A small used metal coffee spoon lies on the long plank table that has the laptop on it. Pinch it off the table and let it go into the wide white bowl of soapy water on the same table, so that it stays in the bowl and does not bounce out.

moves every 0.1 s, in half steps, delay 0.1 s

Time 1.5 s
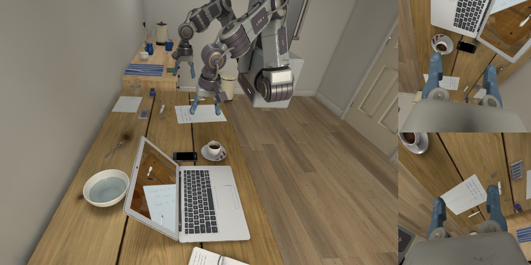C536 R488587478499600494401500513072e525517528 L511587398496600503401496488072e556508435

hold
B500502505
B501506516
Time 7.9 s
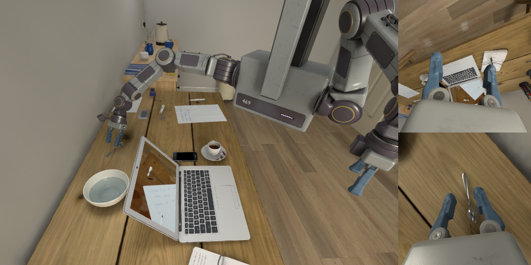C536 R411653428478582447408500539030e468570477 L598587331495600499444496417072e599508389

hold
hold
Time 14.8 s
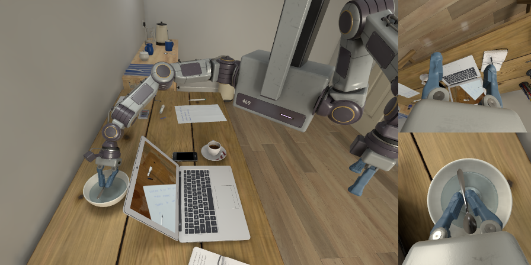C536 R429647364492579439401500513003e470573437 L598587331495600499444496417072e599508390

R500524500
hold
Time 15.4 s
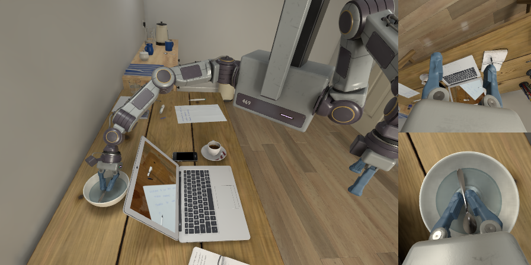C536 R429650364492579439401500513003e471576437 L598587331495600499444496417072e599508389

hold
R500500500500500500516
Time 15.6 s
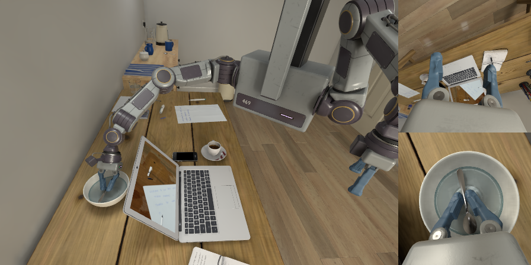C536 R429650364492579439401500513003e471576437 L598587331495600499444496417072e599508389

hold
hold
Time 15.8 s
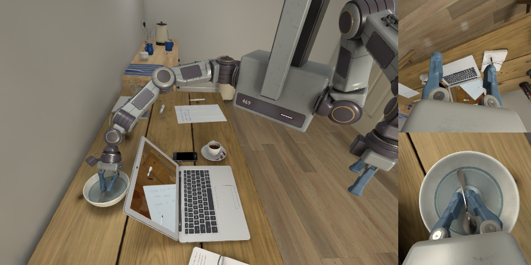C536 R429650364492579439401500513003e471576437 L598587331495600499444496417072e599508389

hold
hold
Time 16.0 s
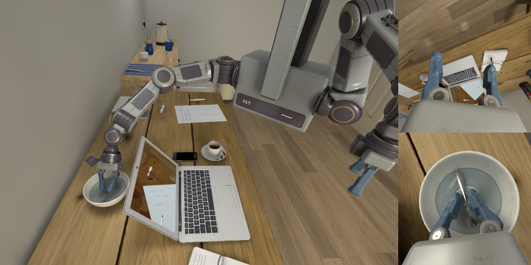C536 R429650364492579439401500513017e471576437 L598587331495600499444496417072e599508389

hold
R501492503500500500514
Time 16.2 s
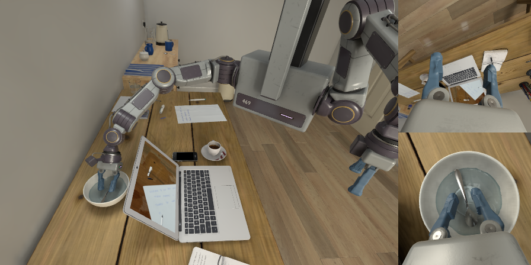C536 R429650364492579439401500513022e471576437 L598587331495600499444496417072e599508389

R502478505
R501452512500500500523
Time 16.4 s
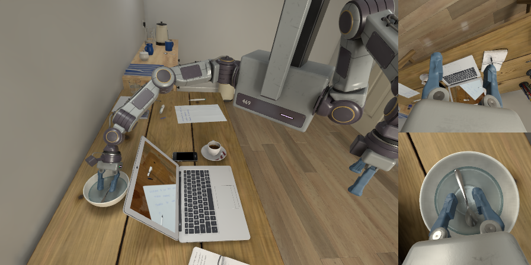C536 R430649364492579439401500513034e470575437 L598587331495600499444496417072e599508389

R501422522
R504400530500500500520
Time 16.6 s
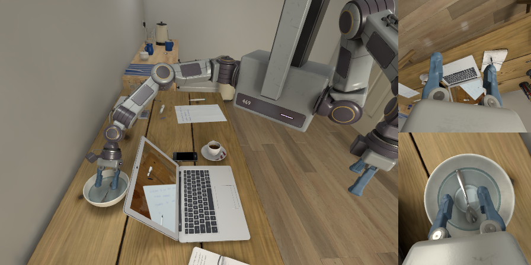C536 R430644365492578439401500513049e469570440 L598587331495600499444496417072e599508389

R505388537
R506392540501500498519
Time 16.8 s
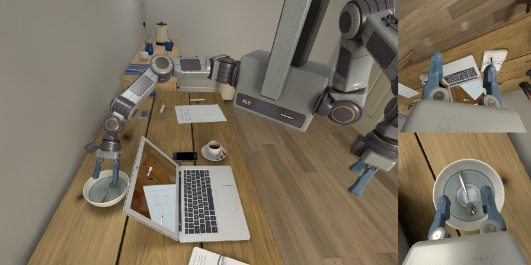C536 R430635368491578439401499514061e468563446 L598587331495600499444496417072e599508389

R507404536
R505426531
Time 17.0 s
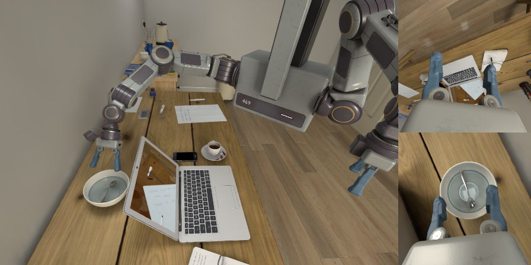C536 R430626372491578439401500514072e468558451 L598587331495600499444496417072e599508389

R504446524
R504466515
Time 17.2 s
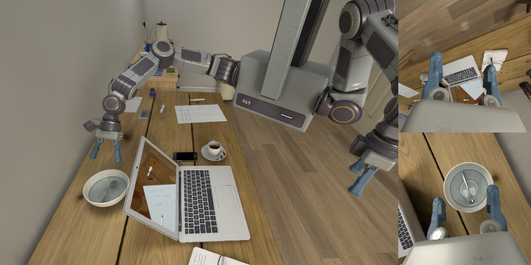C536 R431621374492578439401500514072e468555454 L598587331495600499444496417072e599508389

hold
hold
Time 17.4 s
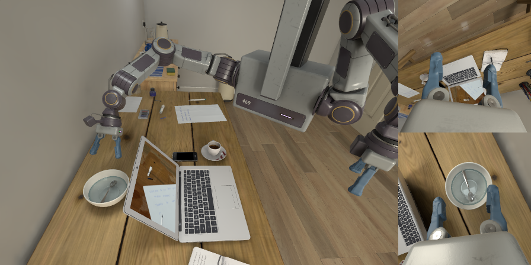C536 R431619375492579439401500513072e468554455 L598587331495600499444496417072e599508389

hold
hold
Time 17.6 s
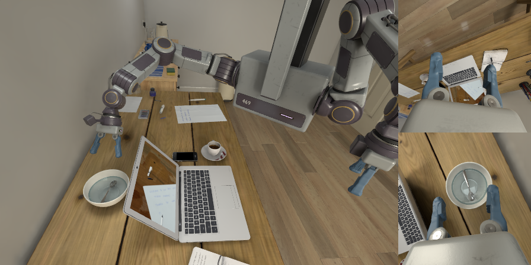C536 R431619375492579439401500513072e468554455 L598587331495600499444496417072e599508389

hold
hold
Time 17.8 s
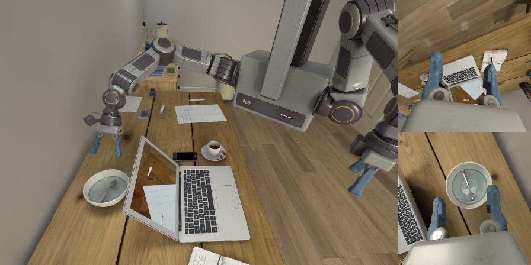C536 R431619375492579439401500513072e468554455 L598587331495600499444496417072e599508389

hold
hold
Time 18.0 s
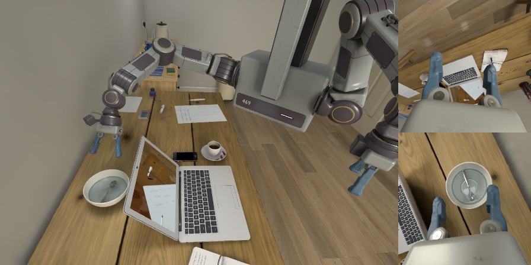C536 R431619375492579439401500513072e468554455 L598587331495600499444496417072e599508389

hold
hold
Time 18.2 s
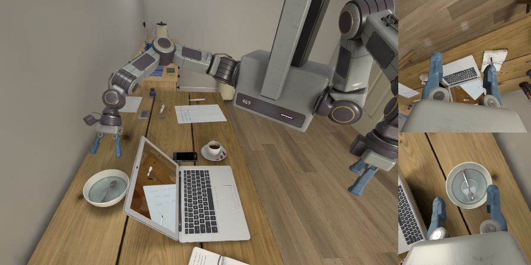C536 R431619375492579439401500513072e468554455 L598587331495600499444496417072e599508389

hold
hold
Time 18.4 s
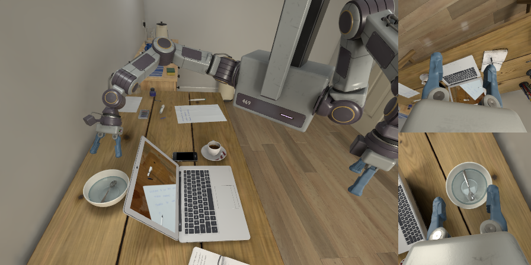C536 R431619375492579439401500513072e468554455 L598587331495600499444496417072e599508389

hold
hold
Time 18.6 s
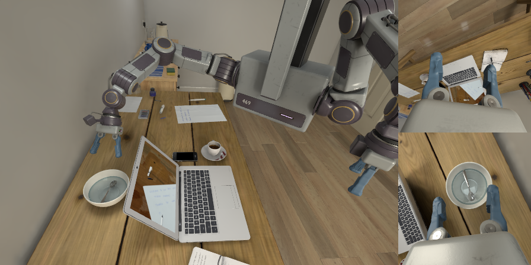C536 R431619375492579439401500513072e468554455 L598587331495600499444496417072e599508389

hold
hold
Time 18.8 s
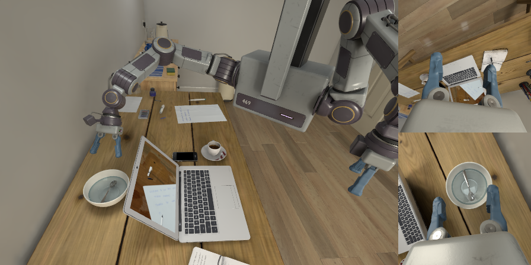C536 R431619375492579439401500513072e468554455 L598587331495600499444496417072e599508389

done
